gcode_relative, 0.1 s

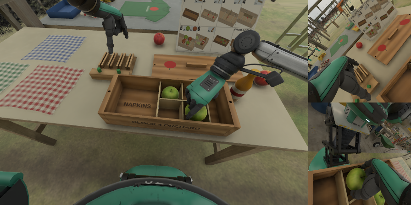R 349 -131 90, 1 1 -100, -66 75 0, 45, tips 16 7 125, 15 88 125, 6 45 63, -10 43 56, -22 42 51. L 559 158 209, -1 0 -100, -94 35 1, 65, tips 15 7 124, 15 -101 125, 6 -44 74, -10 -40 66, -22 -39 59. Base. Head 3 49. Camera 136 4 451, 55 3 -83, 5 -100 -1

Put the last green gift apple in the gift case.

T1 G91 G1 X-0.2 Y-0.9 Z-2.2 A0.0 B0.0 C0.0 S29.0
T2 G91 G1 X0.0 Y0.0 Z0.0 A0.0 B0.0 C0.0 S64.7
